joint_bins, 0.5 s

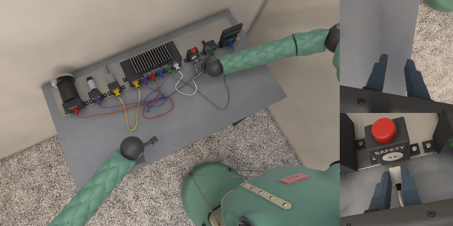R joints 68 42 -105 104 21 -60 -88, 788 -165 52, 64 -2 -77, -2 -100 0, 17. L joints 44 74 -74 136 -119 79 -37, 457 333 148, 0 0 -100, -98 18 0, 28. Torso joints 863. Base. Camera 320 256 1141, 24 -13 -96, -45 -89 1

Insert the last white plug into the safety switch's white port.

129 125 129 120 131 134 125 0 128 128 128 128 128 128 128 64 128 128 128 128
